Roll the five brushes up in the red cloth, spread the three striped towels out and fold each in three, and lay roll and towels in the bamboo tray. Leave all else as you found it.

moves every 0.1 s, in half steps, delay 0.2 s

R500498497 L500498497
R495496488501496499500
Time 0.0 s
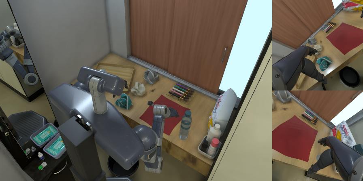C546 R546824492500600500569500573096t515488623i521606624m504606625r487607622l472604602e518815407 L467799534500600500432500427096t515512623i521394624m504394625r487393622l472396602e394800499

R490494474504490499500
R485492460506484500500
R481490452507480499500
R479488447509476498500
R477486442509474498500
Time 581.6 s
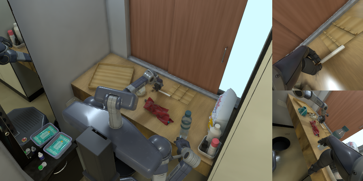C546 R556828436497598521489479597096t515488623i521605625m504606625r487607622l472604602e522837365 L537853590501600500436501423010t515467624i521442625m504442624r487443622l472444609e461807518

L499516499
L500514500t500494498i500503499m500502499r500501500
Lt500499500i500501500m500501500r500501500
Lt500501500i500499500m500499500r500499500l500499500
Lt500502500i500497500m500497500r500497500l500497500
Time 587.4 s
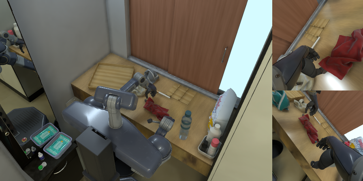C546 R541835485501600503528497596060t515510625i521584626m504585625r487585622l473587609e498837418 L520848566488599493414486452035t515478624i521428625m504428625r488427622l473425609e444819514

R500504533499516501500t500504500i500494500m500495500r500492500l500495500e479482524 L500514497t500499500i500501500r500504500l500504500
R503506527500518500500t500509500i500490500m500491500r500490500 L500506497t501492499i500504499m500502500
R506506524500516500500t500504500i500498500m500499500r500495500l500495500 Lt500495500i500505500m500505500r500505500l500505500
R506506522500516500500i500498500m500498500r500498500 Lr500505500l500505500
R509506519501516499500t500501500i500498500m500499500r500498500l500495500 Lt500498501i500503501m500505500r500505500l500505500
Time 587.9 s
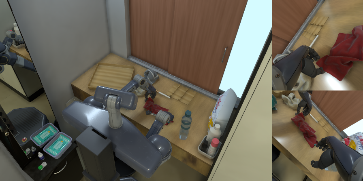C546 R541837495500600500543500590047t515516625i521577626m504578625r487578622l473582609e494833424 L519852566488599493414486452030t515474624i521431625m504429625r488430622l473429609e444820513

R509506519501516499500t500510498i500491499m500495499 Lt500497500i500505500m500505500r500505500l500505500
R510504518501516499500t500504500i500497500m500495500 Lt500496500i500506500m500505500r500505500l500505500
R510506518500516500500t500507499i500496499m500497500 Lt500496500i500506500m500505500r500505500l500506500
R510506518500516500500t500498500i500502500 Lt500496500i500506500m500505500r500506500l500506500
R510504518500516500500t500498500 Lt500496500i500506500m500505500r500506500l500506500
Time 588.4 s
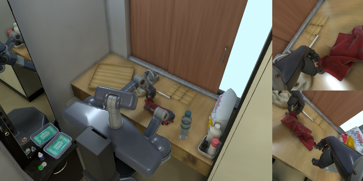C546 R543839500500600500555500583038t515522624i521572625m504576625r487575622l473577609e493831426 L520852566488599493414486452019t515471624i521437626m504436625r488437622l472435609e444820513

R508504515503514500500 Lt500496500i500506500m500505500r500506500l500506500
Lt500496500i500506500m500505500r500506500l500506500
R501500499 Lt500496500i500506499m500505500r500506500l500506500
Lt500495500i500507499m500505500r500506500l500506500
Lt500495500i500506499m500505500r500505499
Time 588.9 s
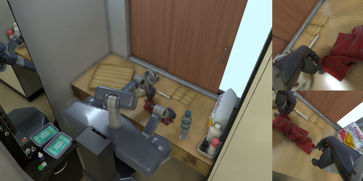C546 R546840505500600501565500576040t515520624i521574625m504575625r487575622l473577609e492829429 L520852566488599493414487452004t515464624i521446626m504445625r488447622l472446610e444820513

Lt500495500m500505500
Lt500493500m500505500
Li500502499m500501499
Lt501487496i499507498m500502499
Lt502479491i499512495m501505497
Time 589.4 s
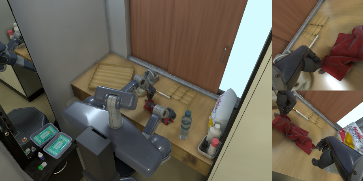C546 R546840505500600501565499576040t515520624i521574625m504575625r487575622l473577609e492830429 L520852566488599493414487452000t515462626i521450625m504452626r488453621l472451610e444820513

Lt503474489i498515494m501507497
hold
L502496496
Li493512494
Li493512495
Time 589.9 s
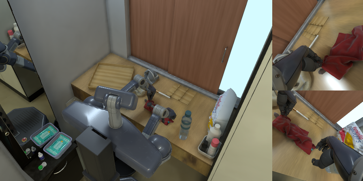C546 R546840505500600501565499576040t515520624i521574625m504575625r487575622l473577609e492830429 L520852566488599493414486452000t516460625i527452625m504453625r488453621l472451610e444820513

hold
Li499515494
hold
L495488494501502499500
L490476492502502496500
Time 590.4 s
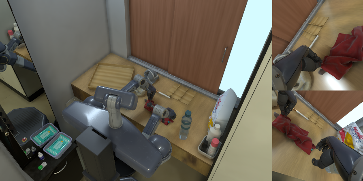C546 R546840505500600501565499576040t515520624i521574625m504575625r487575622l473577609e492830429 L520852566488599493413487452000t514459625i525451625m504452626r488453621l472451610e444820513

L488470492503502494500
L486470491503504494500e483500502
L488470489503504494500
L488470489503504494500
L484474485503504494500
